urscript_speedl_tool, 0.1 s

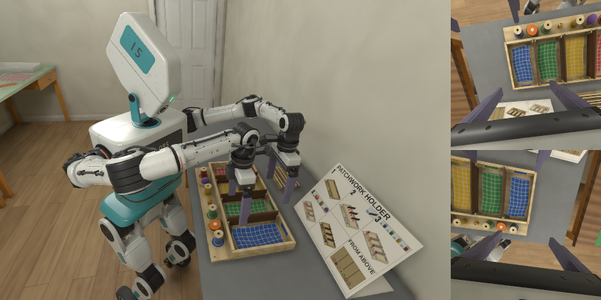R 77 553 537, 1 100 -4, 21 -4 -98, 128. L 230 553 640, 1 100 -3, -22 3 98, 128. Base. Camera 803, 4 53 84, 100 -7 0

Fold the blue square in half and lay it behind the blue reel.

halt
